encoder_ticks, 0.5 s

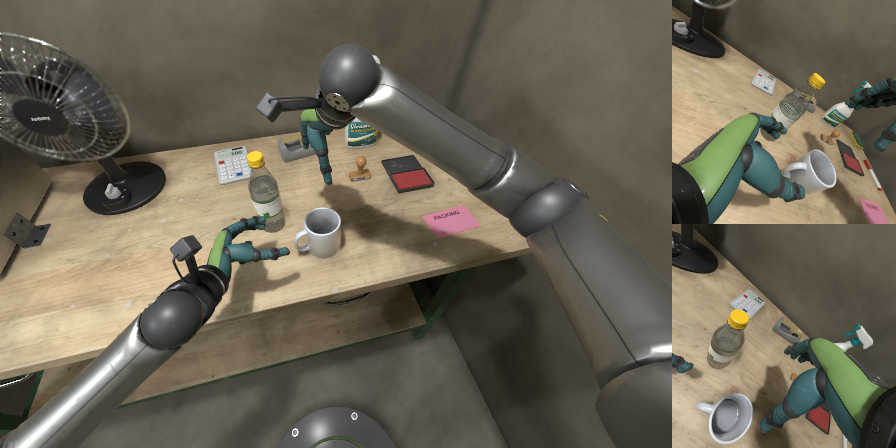R joints 72 19 -59 100 46 -93 47, 574 0 212, 0 0 -100, 95 30 0, 96, tips 15 -12 123, 21 106 124, 4 106 125, -13 107 122, -28 104 102. L joints 2 41 -31 137 -1 -53 123, 462 102 117, 47 -80 -36, -83 -55 14, 83, tips 14 3 124, 24 -96 126, 7 -96 125, -10 -40 66, -21 -39 60. Camera 126 -5 566, 62 -4 -78, -7 -100 0
2864,2268,1376,3187,2573,994,2586,96,15,-12,123,21,106,124,4,106,125,-13,107,122,-28,104,102,2072,2516,1696,3606,2039,1449,3447,83,14,3,124,24,-96,126,7,-96,125,-10,-40,66,-21,-39,60

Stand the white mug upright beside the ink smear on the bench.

done
